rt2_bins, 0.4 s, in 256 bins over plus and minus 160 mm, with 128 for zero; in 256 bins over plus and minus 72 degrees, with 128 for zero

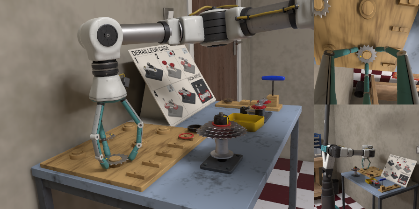R 577 43 29, 0 0 -100, -92 40 0, 64, tips 0 -38 199, 33 19 199, -34 20 199. Camera 110 588 322, 51 -83 -23, -86 -51 -7

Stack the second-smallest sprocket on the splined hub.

0 128 128 131 128 128 138 186 128 130 128 126 127 127 129 127 128
